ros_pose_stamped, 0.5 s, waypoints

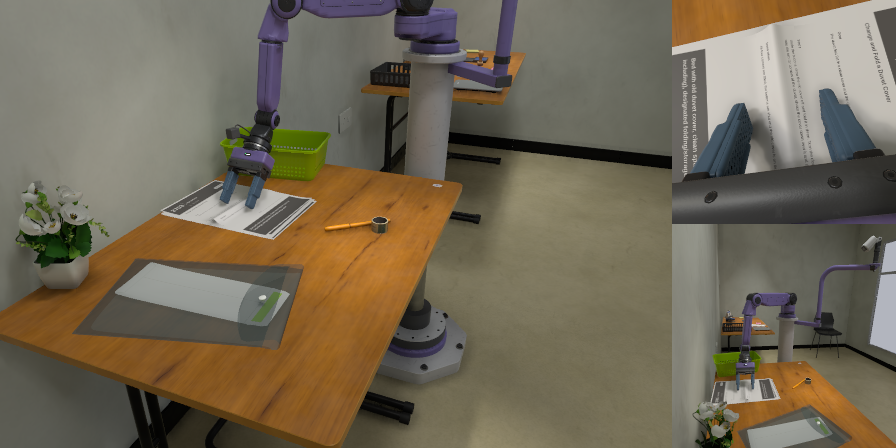R 564 78 20, 51 45 -73, 66 -75 0, 61. Camera 775 1186 526, -34 -82 -46, -92 39 0
pose: {position: {x: 0.5640, y: 0.0777, z: 0.0200}, orientation: {x: -0.871, y: -0.330, z: -0.342, w: 0.128}}
gripper: {position: 0.0613}

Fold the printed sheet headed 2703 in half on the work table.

pose: {position: {x: 0.5648, y: 0.0775, z: 0.0242}, orientation: {x: -0.868, y: -0.331, z: -0.347, w: 0.132}}
gripper: {position: 0.0721}
